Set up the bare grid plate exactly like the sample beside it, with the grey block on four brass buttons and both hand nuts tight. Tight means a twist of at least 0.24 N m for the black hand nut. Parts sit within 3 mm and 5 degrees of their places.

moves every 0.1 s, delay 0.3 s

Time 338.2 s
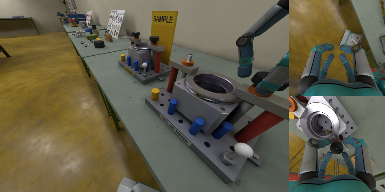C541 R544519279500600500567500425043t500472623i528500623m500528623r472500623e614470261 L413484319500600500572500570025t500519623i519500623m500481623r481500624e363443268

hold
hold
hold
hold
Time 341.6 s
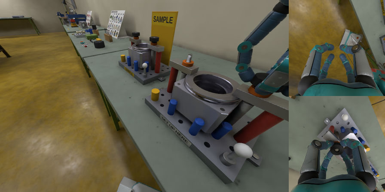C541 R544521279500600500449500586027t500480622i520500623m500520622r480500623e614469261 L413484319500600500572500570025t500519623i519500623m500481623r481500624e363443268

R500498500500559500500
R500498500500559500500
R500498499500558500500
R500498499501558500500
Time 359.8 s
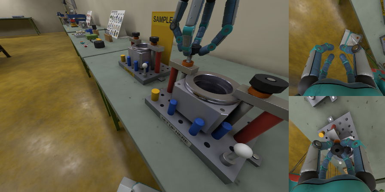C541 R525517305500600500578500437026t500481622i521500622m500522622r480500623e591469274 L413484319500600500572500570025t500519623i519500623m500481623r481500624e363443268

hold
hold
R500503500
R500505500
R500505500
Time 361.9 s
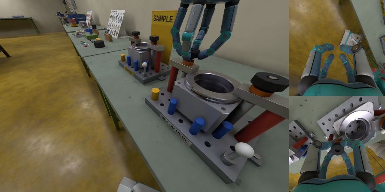C541 R526519305500600500428500431026t500481622i521500622m500521622r481500622e591469274 L413484319500600500572500570025t500519623i519500623m500481623r481500624e363443268

R498498499500559500500i473502484r529501481e500497500
R497497499500559501500i473502484r529501481
R497497499500559501500i473502484m499471482r529501481
R497497500500558500500i473502484m499471482r529501481
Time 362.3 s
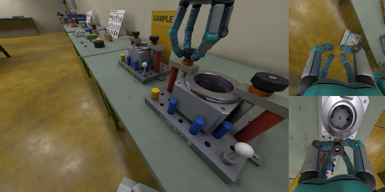C541 R526519305501600500400501501026t500481622i521500622m500521622r481500622e591470274 L413484319500600500572500570025t500519623i519500623m500481623r481500624e363443268

R497497500500558500500i473501484m499471482r529501481
R497497500501559500500i473501484m499471482r529501481
R497498501501559501500i473501484m499471482r530501481e500497500
R497498501501558501500i473501484m499471482r530501481
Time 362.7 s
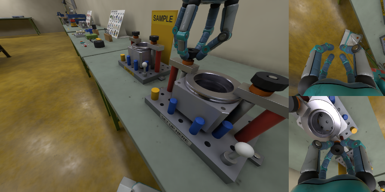C541 R526519305500600499447501585026t500481622i521500622m500521622r481500622e591469274 L413484319500600500572500570025t500519623i519500623m500481623r481500624e363443268

R497497501501558500500i473501485m499471482r530501481
R498497502500559500500i473501485m499471482r530501481
R498497502500559501500i473501485m499470482r530501481
R498497502501559501500i474501485m499471482r530501481
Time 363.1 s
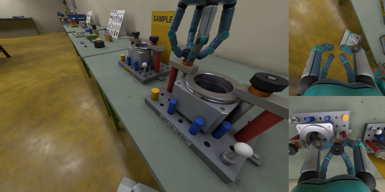C541 R525519305500600500533500595026t500481622i520500622m500521622r480500622e591469275 L413484319500600500572500570025t500519623i519500623m500481623r481500624e363443268

R499498502501558500500i473501485m499470482r530501481e500498500
R499498502501554500500i473501485m499470482r530501481
R499497502500534500500t500520489i473501485m499470482r530501481
R499497501500512500500i473501484m499470481r530501481
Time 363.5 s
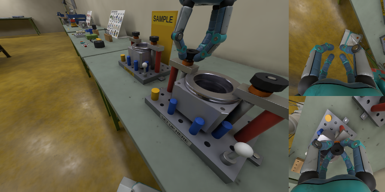C541 R525519305500600499594500534026t500481622i520500622m500521622r480500622e591470275 L413484319500600500572500570025t500519623i519500623m500481623r481500624e363443268

Ri473501484m499470481r530501481
Ri473501484m499470481r530501481
Rt500515492i479501489m499476487r524501487
Rt500505498i492500497m500491497r509500497
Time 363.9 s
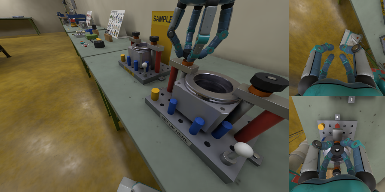C541 R525519305500600499598500483026t500481622i520500622m500522622r480500622e590470275 L413484319500600500572500570025t500519623i519500623m500481623r481500624e363443268

R499498501501499500500t500499500i501500500m500501500r499500500
R499498501501497500500t500498500i502500500m500502500r498500500
R499498501500491500500t500497500i503500500m500503500r497500500
R500498500500472500500t500496500i504500500m500503500r497500500
R501498500500452500500t500494500i505500500m500504499r495500499
R501499499500443500500m500504500r495500500
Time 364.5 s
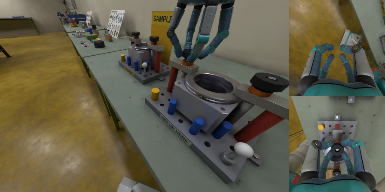C541 R525519305500600500599500484031t500480623i522500623m500524623r478500623e590469275 L413484319500600500572500570025t500519623i519500623m500481623r481500624e363443268

R501499499500441500500t500496500m500502500
R501498498500441500500i502500501r498500501
R500498498500442500500e500497500
R500498499500442500500r501500500
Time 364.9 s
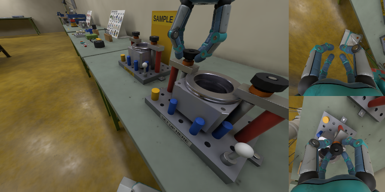C541 R525519305500600500590500544040t500474623i526500622m500528622r473500623e591470274 L413484319500600500572500570025t500519623i519500623m500481623r481500624e363443268

R500498499500441500500
R500499499500441500500
R500498499500442500500
R500498499500442500500
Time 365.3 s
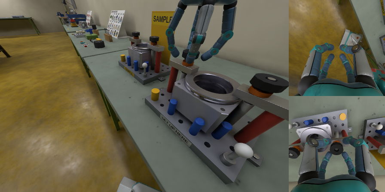C541 R526519305500600500522500597043t500472623i528500623m500529623r471500624e591470274 L413484319500600500572500570025t500519623i519500623m500481623r481500624e363443268

R500498499500441500500
R500498499500441500500
R500498499500441500500e500497500
R500499500501442500500
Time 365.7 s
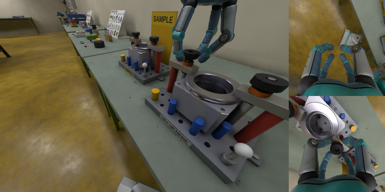C541 R526519305500600500447500585043t500472623i528500623m500529623r472500623e591470274 L413484319500600500572500570025t500519623i519500623m500481623r481500624e363443268

R500498500501442500500
R500498499500441500500
R499498499500441499500
R499499499500442499500
